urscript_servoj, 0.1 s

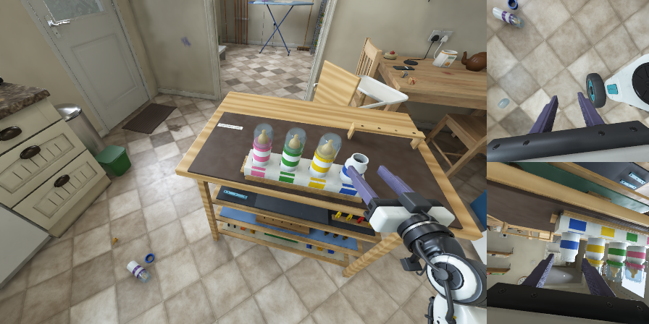R joints -20 -2 20 139 -150 44 -21, 472 -319 983, 98 0 -20, 0 100 0, 70. L joints -14 36 -57 57 -164 20 48, 58 348 402, 0 0 -100, 0 -100 0, 50. Torso joints 380. Base. Head 0 46. Camera 151 0 1350, 70 0 -72, 0 -100 0
servoj([-0.3567, -0.0348, 0.3531, 2.4259, -2.6210, 0.7620, -0.3687]) # right
rq_move(116) # right
servoj([-0.2483, 0.6233, -1.0002, 1.0013, -2.8556, 0.3565, 0.8460]) # left
rq_move(155) # left
set_torso([0.380])
set_base([0.000, 0.000, 0.0000])
set_head([-0.0008, 0.8009])

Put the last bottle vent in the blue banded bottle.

set_base([0.000, 0.000, -0.0029])
